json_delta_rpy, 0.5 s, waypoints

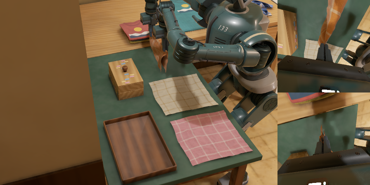R 327 -300 124, 0 0 -100, -100 -1 0, 3. L 326 -101 151, 1 1 -100, -100 0 -1, 2. Base. Camera 834 1254 1062, -20 -75 -63, -96 29 -3

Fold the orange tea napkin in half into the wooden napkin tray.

{"right": {"position": {"x": -0.1, "y": 0.5, "z": 0.2}, "rotation": {"roll": -0.1, "pitch": -0.1, "yaw": 0.0}, "grip": 0.00}, "left": {"position": {"x": -0.1, "y": 0.5, "z": 0.1}, "rotation": {"roll": -0.1, "pitch": 0.0, "yaw": 0.0}, "grip": 0.00}, "base": {"forward": -2.4, "left": 67.2, "turn_left": -0.1}}
